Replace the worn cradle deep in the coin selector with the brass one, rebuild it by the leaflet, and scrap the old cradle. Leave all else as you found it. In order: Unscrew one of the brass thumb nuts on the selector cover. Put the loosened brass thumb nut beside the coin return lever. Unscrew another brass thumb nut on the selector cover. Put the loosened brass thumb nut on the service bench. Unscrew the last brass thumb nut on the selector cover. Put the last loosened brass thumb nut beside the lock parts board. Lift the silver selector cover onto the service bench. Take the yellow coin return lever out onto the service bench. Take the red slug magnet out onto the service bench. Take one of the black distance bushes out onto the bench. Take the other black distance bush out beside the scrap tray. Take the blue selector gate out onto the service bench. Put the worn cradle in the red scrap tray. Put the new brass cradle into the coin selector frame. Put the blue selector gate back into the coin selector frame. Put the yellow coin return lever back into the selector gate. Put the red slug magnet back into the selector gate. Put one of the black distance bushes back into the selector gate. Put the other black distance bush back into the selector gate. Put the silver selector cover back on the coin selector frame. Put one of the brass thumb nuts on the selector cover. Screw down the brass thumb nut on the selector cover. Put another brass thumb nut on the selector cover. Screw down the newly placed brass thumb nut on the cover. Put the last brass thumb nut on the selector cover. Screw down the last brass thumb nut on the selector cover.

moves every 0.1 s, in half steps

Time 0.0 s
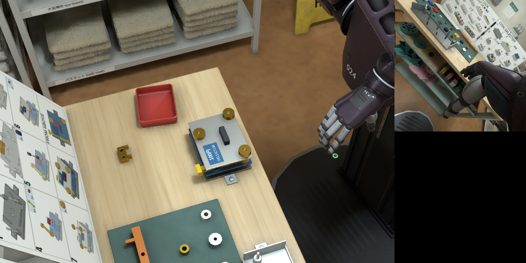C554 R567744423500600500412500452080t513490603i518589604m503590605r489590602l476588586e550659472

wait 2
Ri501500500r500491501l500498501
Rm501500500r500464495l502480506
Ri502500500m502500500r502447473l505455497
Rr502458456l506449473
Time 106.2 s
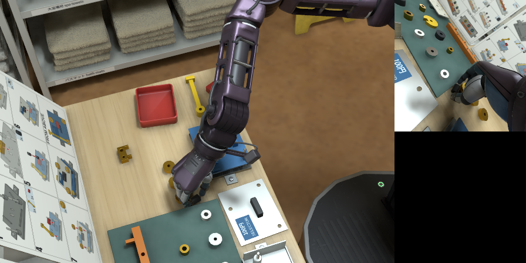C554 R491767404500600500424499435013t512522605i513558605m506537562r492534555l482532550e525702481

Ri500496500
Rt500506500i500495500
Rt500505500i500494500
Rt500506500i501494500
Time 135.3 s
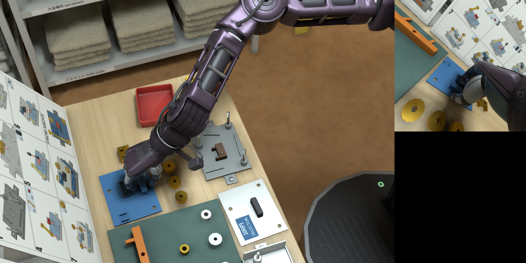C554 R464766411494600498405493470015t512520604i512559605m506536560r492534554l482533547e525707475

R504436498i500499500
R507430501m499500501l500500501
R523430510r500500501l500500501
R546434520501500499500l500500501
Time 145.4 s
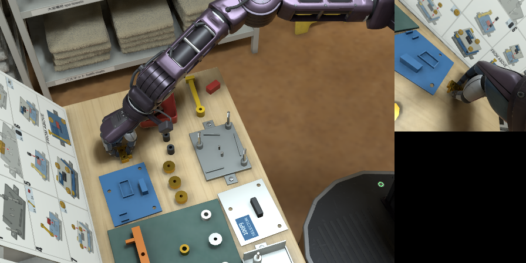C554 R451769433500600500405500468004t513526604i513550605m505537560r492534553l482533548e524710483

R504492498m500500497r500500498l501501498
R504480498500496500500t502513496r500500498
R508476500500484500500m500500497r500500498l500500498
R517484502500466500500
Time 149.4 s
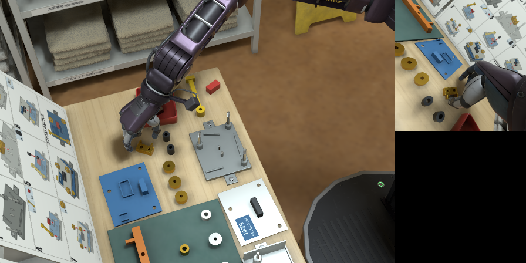C554 R463763435500600501413500450031t513510605i513569605m505537562r491533555l482532550e526704497

R503498497500568500500
R503498497500568500500
R504498498500566500500
R503498497500566500500
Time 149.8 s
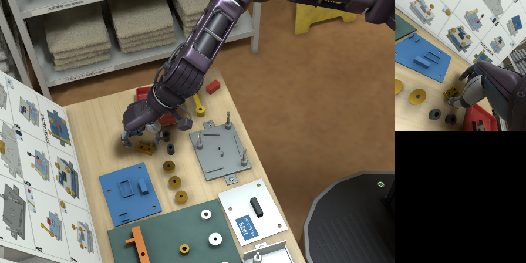C554 R463763435500600501400500494031t513510605i513569605m505537562r491533555l482532550e526700490

R503498497500564500500
R503498497500556500500e499496450
R504498498500544500500
R504498498501528501500
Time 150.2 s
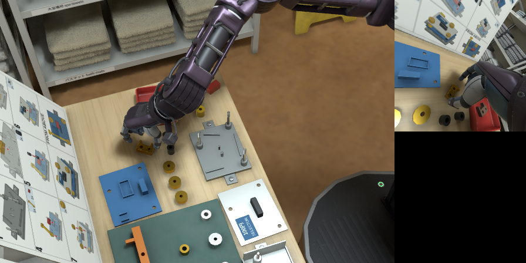C554 R463763435501600500404500529031t513510605i513569605m505537562r491533555l482532550e525699481

R503500500500514500500
R501498499500506500500
hold
hold
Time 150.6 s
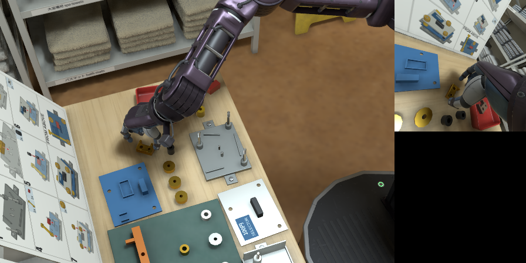C554 R463763435501600500406500533031t513510605i513569605m505537562r491533555l482532550e525700479

hold
hold
R504516501
R504532504500498500500
R503534503
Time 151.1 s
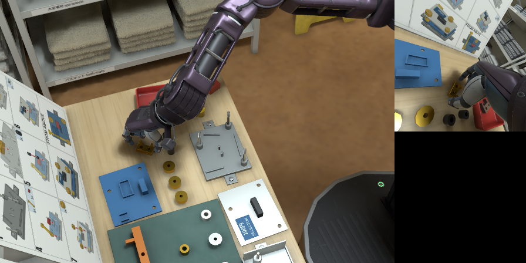C554 R463767435501600500405501532031t513510605i513569605m505537562r491533555l482532550e525701480

R501522501
hold
R504502498
hold
hold
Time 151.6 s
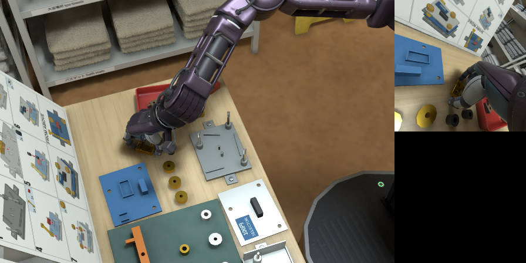C554 R463769435501600500405501532031t513510605i513569605m505537562r491533555l482532550e525703480

hold
Rt500505500i500495500
hold
Rt500505500i500495500
Rt500504500i500495500
Rt500504500i500495500
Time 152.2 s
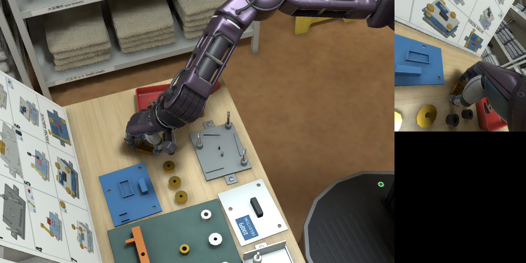C554 R463769435501600500405501532022t513515605i513563605m505537562r491533555l482532550e525703480

Rt500504500i500495500
Rt500502500i500497500
Rt500507499i501492499m500500499r500500499l500501499
Rt500512497i501487497m500500497r500500497l501500498
Rt501513497i502486497l501500498
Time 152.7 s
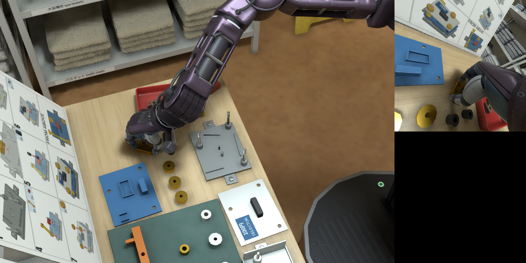C554 R463769435501600500405500532019t513517604i513561606m506537560r491534553l482533549e525703480

R501482499t501515497i501485496m500500497l501500498
R501452499m500500497r500500498l501500498
R503422500501496501500r500500498e509456511
R508404500501490501500m500500497r500500498l500500498e512444516
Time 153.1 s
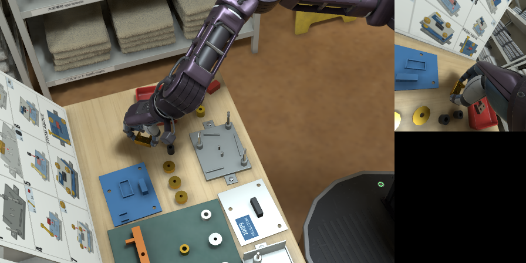C554 R463759435500600501405500531019t513517604i512560605m506537557r492533551l483533546e526699481

R518412498500476500500
R531436496500456500500m500500498r500500498l500500498
R540468498500442500500m500500498r500501498
R542486498500436500500
